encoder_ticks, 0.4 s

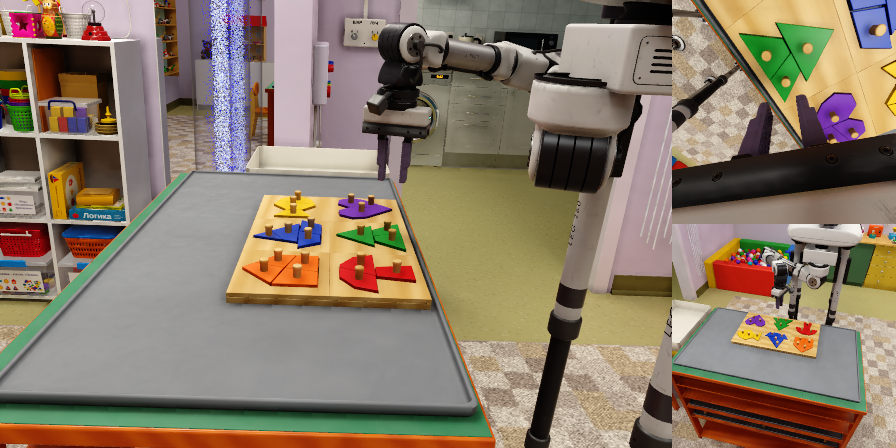R joints 110 100 -68 138 -66 97 -41, 469 -185 138, 0 0 -100, 95 -30 0, 28. Torso joints 547. Base. Camera 590 780 388, -2 -94 -34, -100 1 4
3305,3188,1279,3618,1292,3149,1577,28,547,0,0,2048

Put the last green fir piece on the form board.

3303,3202,1308,3602,1323,3163,1573,28,547,0,0,2048
